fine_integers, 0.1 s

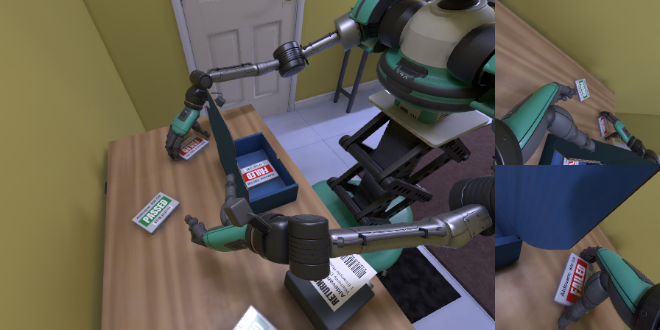R 721 -205 13, 0 -1 -100, 89 45 -1, 96, tips 15 -26 115, 21 116 118, 4 117 120, -13 115 117, -29 111 97. L 718 152 174, 2 -98 -22, -82 -14 56, 96, tips 15 12 123, 21 -106 124, 4 -106 125, -13 -107 122, -28 -104 102. Base. Camera 721 427 552, -20 -65 -73, -93 35 -6
72138,-20517,1334,16382,26757,-146,9600,1510,-2617,11516,2084,11626,11831,393,11690,11967,-1264,11545,11706,-2860,11136,9731,71833,15202,17410,16448,-8431,6978,9600,1512,1199,12309,2107,-10569,12422,401,-10624,12529,-1251,-10686,12156,-2812,-10441,10220,0,0,0

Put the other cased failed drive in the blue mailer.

72121,-20518,1036,16374,26746,-128,9600,1510,-1817,11917,2084,11026,12131,393,11090,12267,-1264,11045,12006,-2860,10736,10031,71830,15212,17402,16446,-8430,6978,9600,1511,1199,12309,2107,-10569,12422,401,-10624,12529,-1251,-10686,12156,-2813,-10441,10220,1,8,5
